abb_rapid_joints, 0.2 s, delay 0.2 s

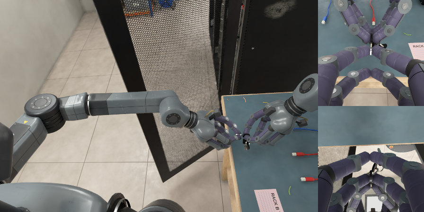R joints 114 105 -117 92 -67 92 -11, 440 -512 132, 1 50 -87, -100 2 0, 0, tips 22 -9 175, 22 7 175, -22 9 176, -22 -11 176. L joints 82 -2 -99 79 -82 29 -107, 442 -440 126, 0 -79 -61, -100 1 0, 0, tips 22 9 176, 22 -10 176, -22 -9 175, -22 9 175. Torso joints 667. Camera -5 -309 854, 64 16 -75, 7 -99 -16
T_ROB_R: MoveAbsJ [114.3,105.3,-117.0,91.6,-67.1,92.5,-11.0], vmax, fine, tool0;
T_ROB_R: g_MoveTo 0.0;
T_ROB_R: Set_thumb [22.1,-9.4,175.0];
T_ROB_R: Set_index [22.1,6.9,175.2];
T_ROB_R: Set_middle [-22.1,9.2,175.7];
T_ROB_R: Set_ring [-22.1,-10.6,175.7];
T_ROB_L: MoveAbsJ [82.5,-2.1,-98.6,78.7,-82.0,29.2,-107.3], vmax, fine, tool0;
T_ROB_L: g_MoveTo 0.3;
T_ROB_L: Set_thumb [22.3,9.3,175.9];
T_ROB_L: Set_index [22.1,-10.2,176.0];
T_ROB_L: Set_middle [-22.1,-8.7,175.1];
T_ROB_L: Set_ring [-22.1,8.9,175.0];
Set_torso [667.0];

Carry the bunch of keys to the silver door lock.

T_ROB_R: Set_thumb [22.1,-7.5,174.2];
T_ROB_R: Set_index [22.1,3.9,173.7];
T_ROB_R: Set_middle [-22.1,4.6,173.7];
T_ROB_R: Set_ring [-22.1,-6.3,174.1];
T_ROB_L: g_MoveTo 35.3;
T_ROB_L: Set_thumb [22.3,30.3,175.9];
T_ROB_L: Set_index [22.1,-31.0,175.9];
T_ROB_L: Set_middle [-22.1,-30.4,176.0];
T_ROB_L: Set_ring [-22.1,30.6,175.8];
